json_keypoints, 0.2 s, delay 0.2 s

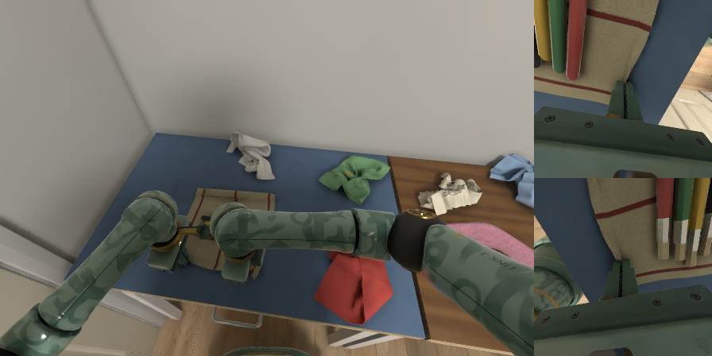R 325 55 793, 1 1 -100, 98 -17 0, 2. L 347 206 793, 0 0 -100, -99 15 0, 2. Base. Head 0 52. Camera 135 0 1383, 62 0 -79, 0 -100 0
{"right": {"points": [324.1, 54.4, 913.0, 314.0, 57.2, 793.0, 335.7, 53.4, 793.1]}, "left": {"points": [346.9, 205.5, 913.0, 335.8, 207.3, 793.1, 357.5, 203.9, 793.0]}, "base": [0.0, 0.0, 0.000], "head": [0.002, 0.907]}

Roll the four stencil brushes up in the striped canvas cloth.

{"right": {"points": [324.6, 55.0, 918.8, 313.7, 57.0, 798.7, 336.9, 52.9, 798.9]}, "left": {"points": [348.1, 205.4, 920.0, 335.6, 207.4, 800.1, 358.8, 203.8, 800.0]}, "base": [0.0, -0.1, 0.000], "head": [0.002, 0.908]}
